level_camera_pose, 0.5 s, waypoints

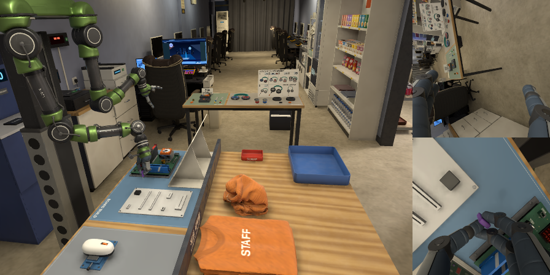R -363 724 1263, -16 99 4, -66 -13 74, 0, tips 0 -4 142, 12 9 147, -12 -5 141. L -389 502 1953, 44 62 65, -35 78 -51, 126, tips 0 75 145, 12 -74 147, -12 -74 147. Base. Camera 1624, -2 39 92, 100 5 0
R409681566484599504434487574000t500500500i500500500m500500500 L403625738544562565465578449126t500500500i500500500m500500500 B500500500

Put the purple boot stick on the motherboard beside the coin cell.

R391680596483598505434485574000t500532476i500461473m500481486
